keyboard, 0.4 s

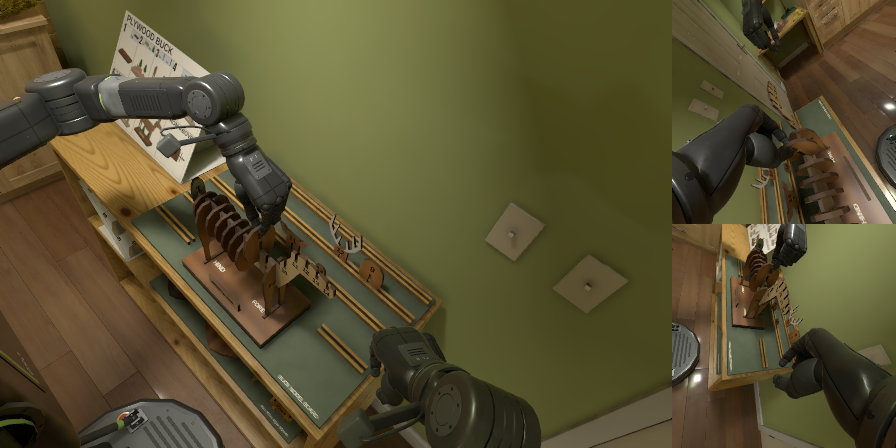R 137 547 189, 0 100 0, -20 0 98, 6, tips 15 32 124, 15 62 126, 7 44 74, -10 40 66, -22 39 59. L -54 567 454, 4 100 -5, -77 6 64, 0, tips 15 -39 125, 16 -55 126, 6 -45 64, -10 -42 57, -22 -41 52. Base. Camera 1703, 11 76 64, 99 -14 0

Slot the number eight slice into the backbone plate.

L> d1 f3
